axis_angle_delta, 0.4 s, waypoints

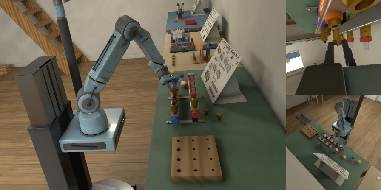R 477 138 963, 40 -71 -58, 87 50 0, 20. Base. Camera 536 -1172 1591, -15 89 -44, 99 11 -11

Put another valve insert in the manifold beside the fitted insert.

position: 0.1 0.1 -1.3; gripper: 0.0
base: 0.0 0.0 0.0
